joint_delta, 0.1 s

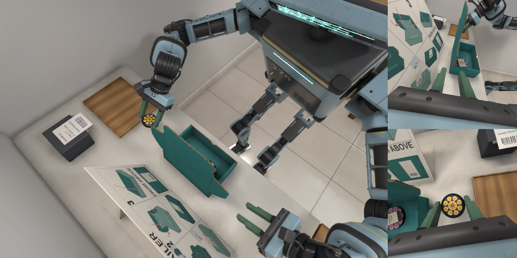R joints 94 38 -52 103 -127 87 35, 628 -196 109, 52 14 -84, 26 -96 0, 54. L joints 90 48 -38 82 -64 80 -55, 596 241 182, 13 -86 -50, -99 -15 1, 30. Torso joints 346. Base. Camera 800 224 811, -34 -36 -87, -79 61 6

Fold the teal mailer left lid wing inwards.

R509459484541486537548490 L500500500501500500500500 B500500500
